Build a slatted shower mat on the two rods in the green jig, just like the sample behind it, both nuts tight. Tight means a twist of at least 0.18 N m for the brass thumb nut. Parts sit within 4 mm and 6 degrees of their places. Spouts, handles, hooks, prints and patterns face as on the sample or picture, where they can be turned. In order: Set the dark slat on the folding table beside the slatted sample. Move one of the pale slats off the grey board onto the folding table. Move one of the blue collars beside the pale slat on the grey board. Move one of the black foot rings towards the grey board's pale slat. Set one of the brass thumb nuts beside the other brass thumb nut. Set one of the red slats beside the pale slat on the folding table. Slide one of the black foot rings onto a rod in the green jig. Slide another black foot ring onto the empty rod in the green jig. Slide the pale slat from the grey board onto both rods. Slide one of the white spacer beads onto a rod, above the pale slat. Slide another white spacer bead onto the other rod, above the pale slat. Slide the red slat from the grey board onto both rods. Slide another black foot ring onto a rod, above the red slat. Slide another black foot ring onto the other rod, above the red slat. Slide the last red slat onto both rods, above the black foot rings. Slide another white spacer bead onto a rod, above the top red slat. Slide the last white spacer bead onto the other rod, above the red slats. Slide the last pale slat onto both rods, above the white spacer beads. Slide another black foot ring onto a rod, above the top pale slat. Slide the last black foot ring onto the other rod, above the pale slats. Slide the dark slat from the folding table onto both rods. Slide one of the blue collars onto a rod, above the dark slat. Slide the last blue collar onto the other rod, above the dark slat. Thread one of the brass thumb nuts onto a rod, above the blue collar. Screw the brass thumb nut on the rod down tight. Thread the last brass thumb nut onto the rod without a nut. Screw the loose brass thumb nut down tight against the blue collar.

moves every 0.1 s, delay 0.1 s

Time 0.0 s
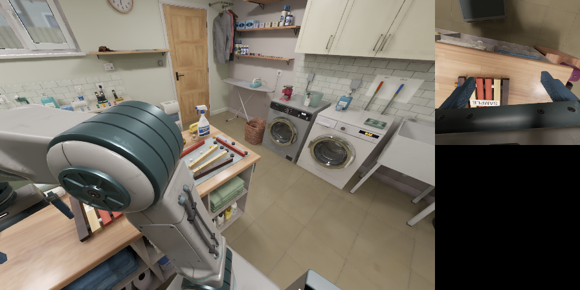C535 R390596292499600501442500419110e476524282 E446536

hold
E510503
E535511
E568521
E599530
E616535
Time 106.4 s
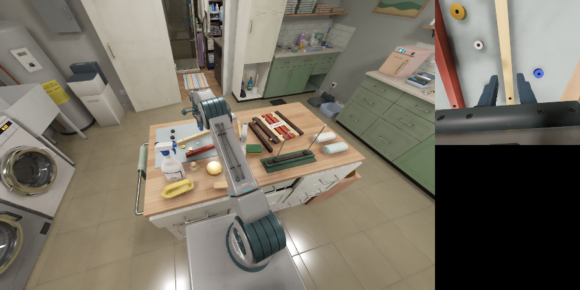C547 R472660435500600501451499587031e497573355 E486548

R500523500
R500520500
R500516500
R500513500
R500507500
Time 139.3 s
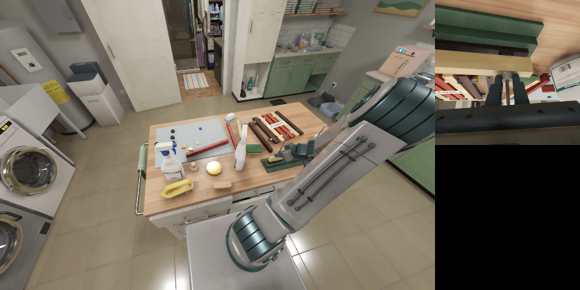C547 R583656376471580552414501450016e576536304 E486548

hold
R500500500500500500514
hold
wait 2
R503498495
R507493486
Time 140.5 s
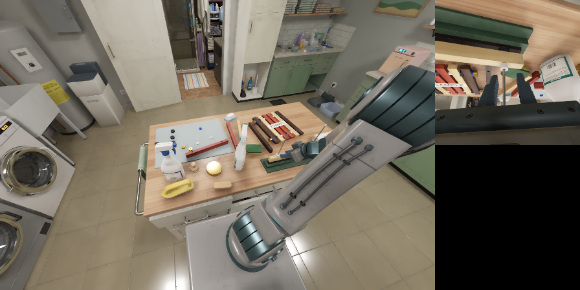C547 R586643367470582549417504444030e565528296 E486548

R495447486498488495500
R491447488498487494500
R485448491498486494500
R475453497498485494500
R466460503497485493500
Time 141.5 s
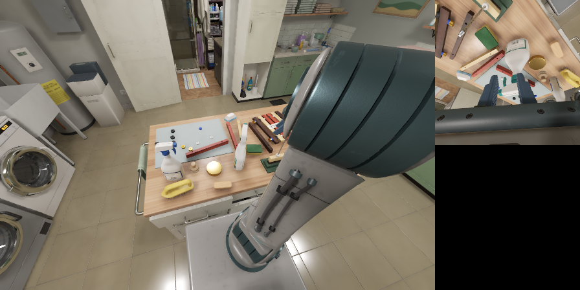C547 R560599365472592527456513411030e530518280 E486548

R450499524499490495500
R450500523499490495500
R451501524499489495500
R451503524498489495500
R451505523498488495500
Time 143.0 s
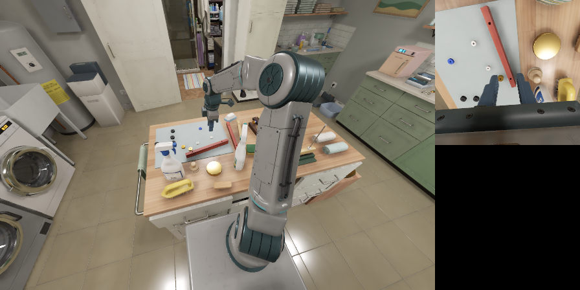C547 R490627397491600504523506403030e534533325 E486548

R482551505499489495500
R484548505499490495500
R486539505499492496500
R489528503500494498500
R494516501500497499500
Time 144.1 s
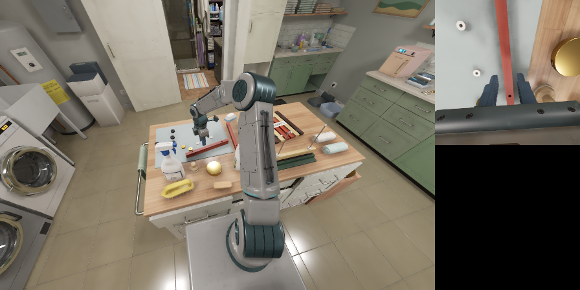C547 R479657400501600501543500410030e524549345 E486548

R500522500
R500525500
R501523500
R500520500
R500516500
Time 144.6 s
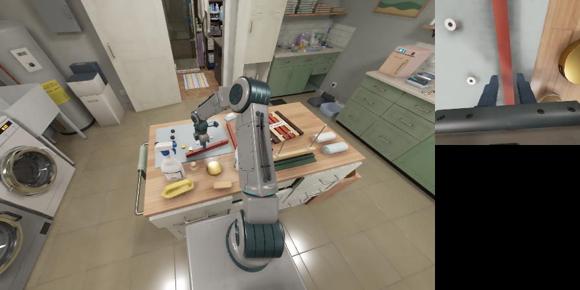C547 R479668400501600500543500410030e523554349 E486548

R500513500
R500507500
R500502500
hold
hold
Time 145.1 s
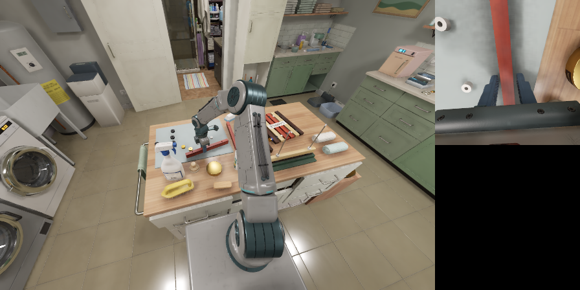C547 R479674401501600501543500410030e522557351 E486548

R500500500500500500479
hold
hold
hold
R500498500
R500489500
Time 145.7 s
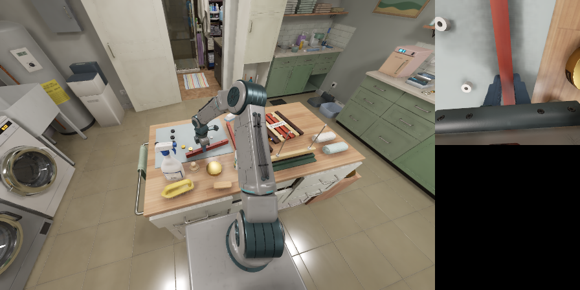C547 R479674401501600501543500410019e522557351 E486548

R501477500
R507464501
R515456502500501500500
R524453504500502500500
R529454504500502500500
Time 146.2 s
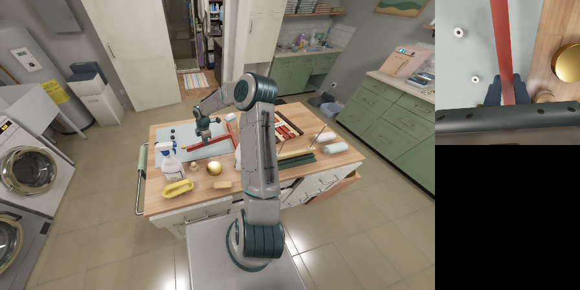C547 R483657401501600501542500409019e526549345 E486548

R531456504500502500500
R532456504
R532456505500502499500
R532456505
R531457504499502500500
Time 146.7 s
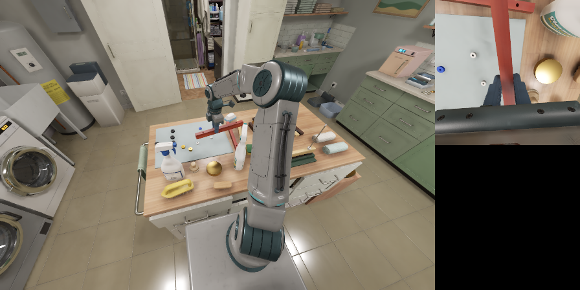C547 R500634403501600501539501408019e535539333 E486548

R532457505500502500500
R532457505500502500500
R533457503
R537461501500502499500
R541467498500502499500
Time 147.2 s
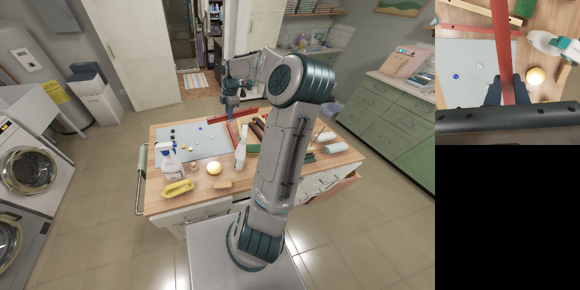C547 R517611405501600501536500407019e541533324 E486548

R546475494500502500500e514493484
R549483489500502500500e515493482
R551491486500502500500
R551497483500502500500
R551499483
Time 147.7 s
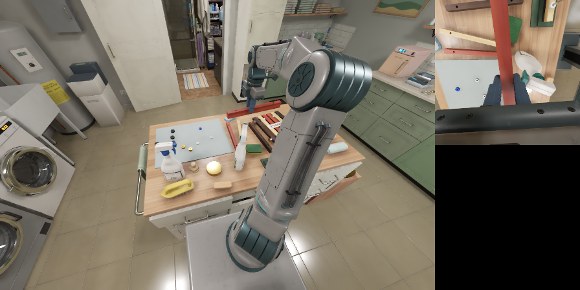C547 R540601401501600501533500406019e547529314 E486548

R552500483500502499500
R551500483
R550500482499502500500
R551500482499502500500
R552500482500502499500
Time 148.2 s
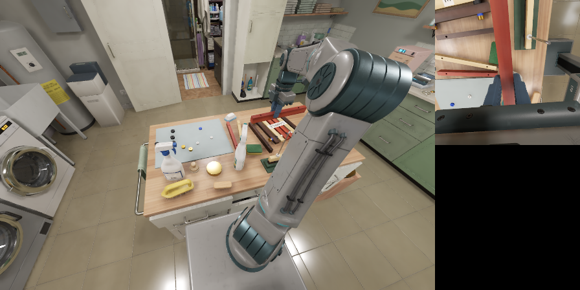C547 R567601391501600500530500405019e552527306 E486548

R551500482500502499500
R550500483500502500500
R547503484500502500500
R542506486
R527510491
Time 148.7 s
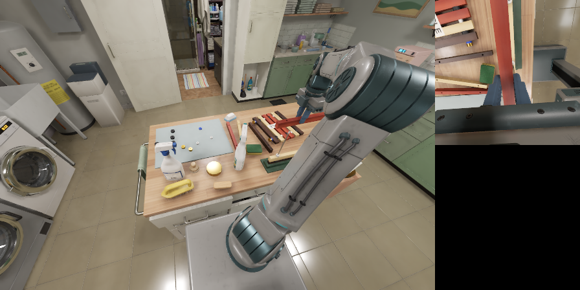C547 R594602382501600500527500404019e559528303 E486548

R513513495
R504509499
R501503500
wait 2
R499500500
R499502500499500499500
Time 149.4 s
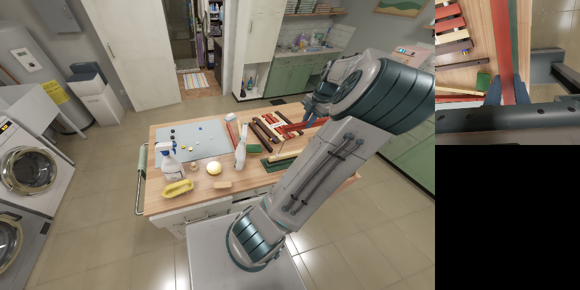C547 R602606379501600500526499404019e563529303 E486548

R500504500498500499500
R500505500
R500505500499500499500
R499504500499500497500
R498504501499500496500
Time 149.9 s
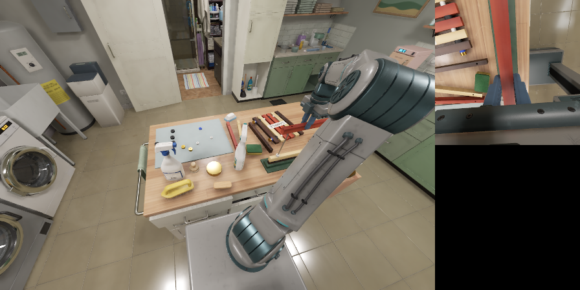C547 R601609379503600497526497404019e563529304 E486548

R499505501
R500506499
R500506499
R499505500
R499504500
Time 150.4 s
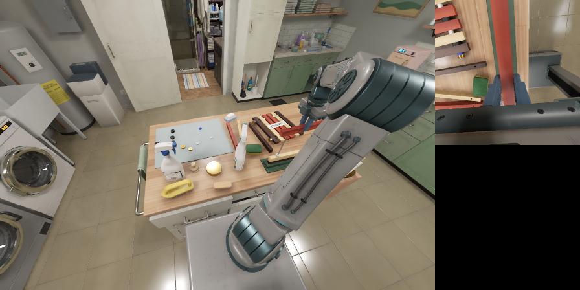C547 R601611380506600497526495404019e562530305 E486548

hold
hold
R499500500
hold
R499504500501500501500
R500514499502500503500
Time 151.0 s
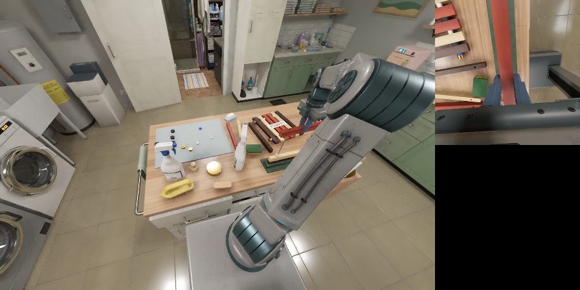C547 R601613380506600497526495404019e563530305 E486548

R501527498503500504500
R500539499e516508503
R500546500e517511508
R500549500e515513512
R500548500
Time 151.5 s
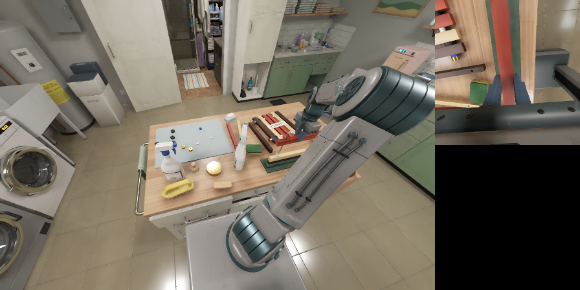C547 R602631379502600500526499403019e569533307 E486548

R500544500
R500537500
R500525500
R500514499
R500505499
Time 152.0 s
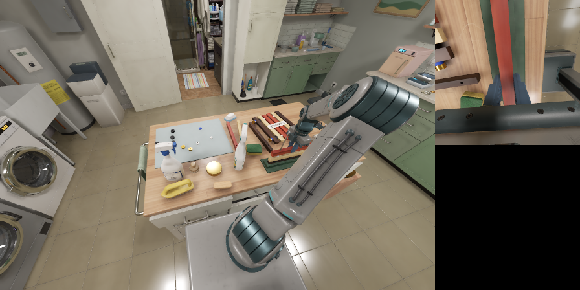C547 R602651379502600500526499403019e575540313 E486548

hold
R500500500
hold
R500500500500500500521
hold
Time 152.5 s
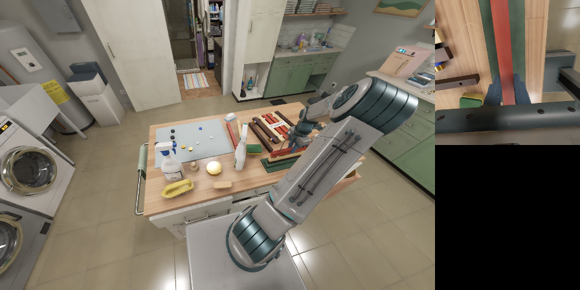C547 R602652379502600500526499403019e575540314 E486548

hold
hold
R500495500
R500485500
R497475505500500501500
R491470518500501502500
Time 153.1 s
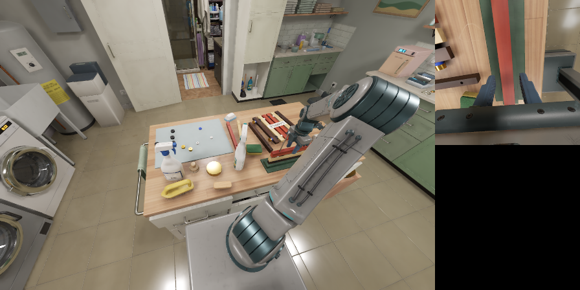C547 R602649380502600500526499403040e575539313 E486548

R484472532500502503500
R478479542500504505500
R472485545500504506500
R465489542500505506500
R457491536500505506500
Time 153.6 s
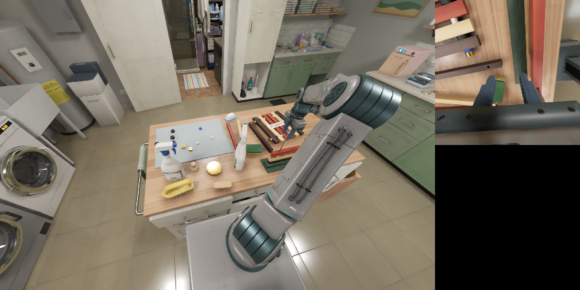C547 R592636396495600500521501402040e572542320 E486548

R450493529500504506500
R448495523500504506500
R446497518500504505500
R445498515500503504500
R443498513500503505500
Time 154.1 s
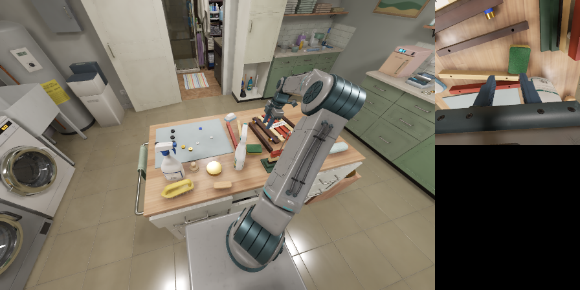C547 R567633411484599501513503401040e566545329 E486548

R443499511500504505500
R444500510501504505500
R444500510501503505500
R443500510500503505500
R443500511500504505500
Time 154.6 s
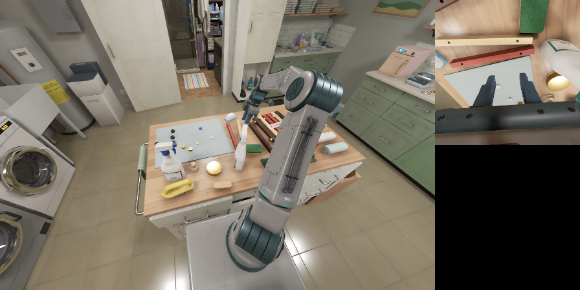C547 R536632418476597503507504400040e556545334 E486548

R443499510500504505500
R443499510500504505500
R443500510500504506500
R443500510500504506500
R444500510501504505500
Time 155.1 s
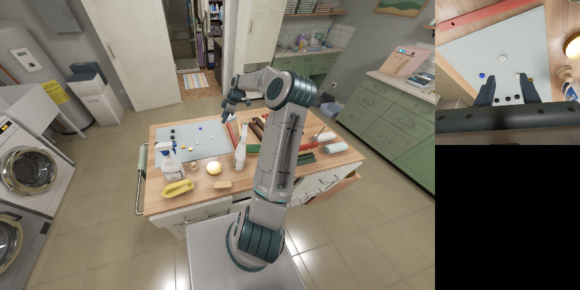C547 R506632423467594504499504400040e546547341 E486548

R444501510501504505500
R444503511500504505500
R444506512500504505500
R445510513500504506500
R446514513500504506500
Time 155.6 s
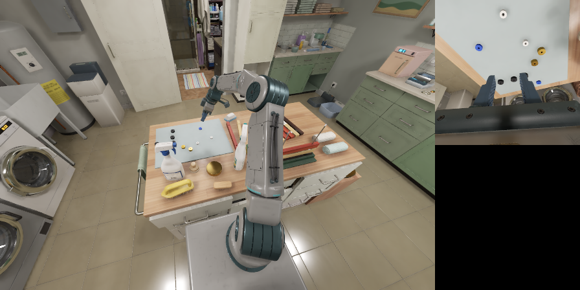C547 R475634429459591507491504400040e533554349 E486548

R447517513501504506500
R448520513501504506500
R450524514500504505500
R453528515500504505500
R455531515501504506500
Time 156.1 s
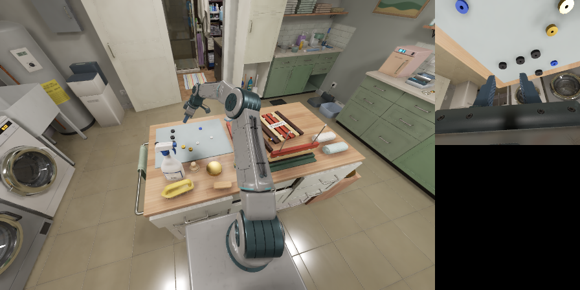C547 R447643436451586510484503401040e519568358 E486548

R457532515501504506500
R461532515500504505500
R466529513500503504500
R476521509501502503500
R486512505501502502500
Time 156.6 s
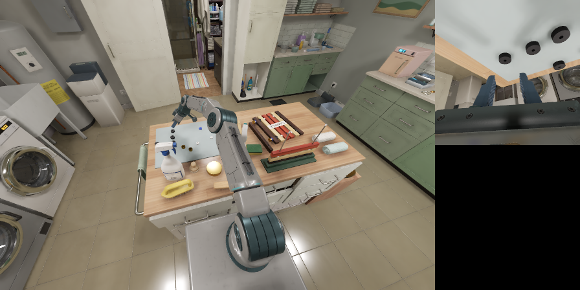C547 R425660444444582514477501403040e503590363 E486548

R495505503
hold
hold
hold
R500500500
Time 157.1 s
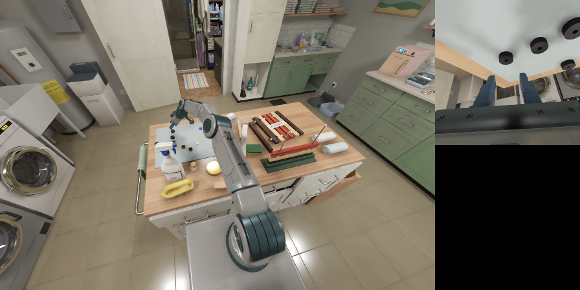C547 R421663446443581515476501403040e500596364 E486548

hold
R498507500
R497515500
R495521501
R495521502
R495519501
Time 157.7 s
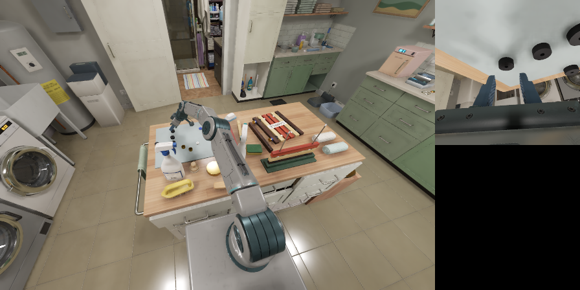C547 R420668446443581515476501403040e498600364 E486548

R496515501
R498509500
hold
hold
hold
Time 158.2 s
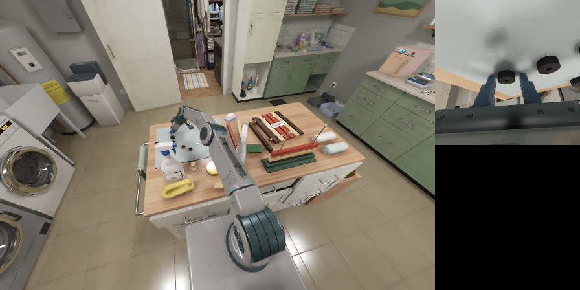C547 R418675446443581515476501403040e495607364 E486548

R500500500500500500478
hold
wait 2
R500499500
R501490500
R502478500
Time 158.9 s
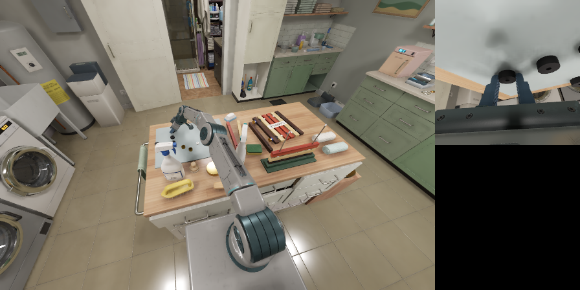C547 R418675446443581515476501403027e495607364 E486548

R517471500500502500500
R535472499500505500500
R549472499500507500500
R552474498500507500500
R551476498500507499500
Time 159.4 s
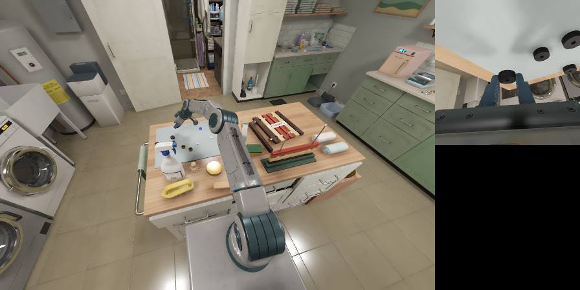C547 R431662446444580519470502405027e508587364 E486548

R552476498500507499500
R553476499500507499500
R553476498500507500500
R552476498500507500500
R552476498500507499500
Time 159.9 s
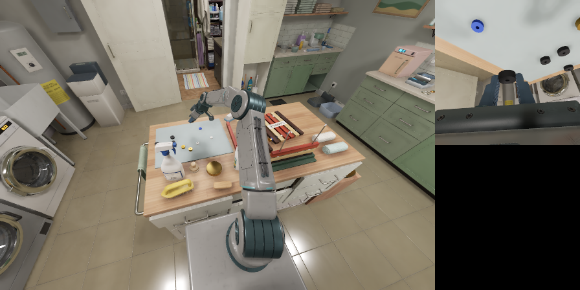C547 R459649445447581527457503410027e528567358 E486548

R553478498500507499500
R554480497500507500500
R554481495500507500500
R555483494500507499500
R555486493500507499500
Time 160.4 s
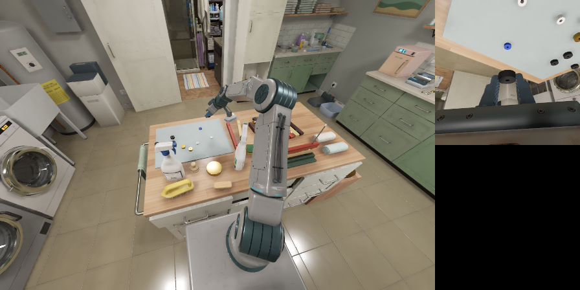C547 R488638443452581534445503416027e543554348 E486548

R556488492500508500500
R556490490500508500500
R556493488501508499500
R555496487501508499500
R556498486500508500500
